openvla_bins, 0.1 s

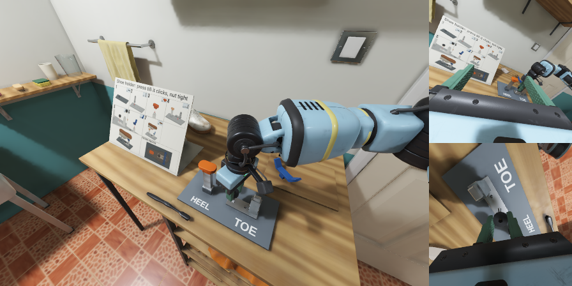R 58 145 448, -1 76 64, -71 45 -54, 28. L -360 35 232, 58 -46 67, 79 15 -59, 110. Base. Camera 468, 0 -77 -64

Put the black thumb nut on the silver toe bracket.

129 131 131 128 126 127 3 128 128 128 128 128 128 255 128 128 128
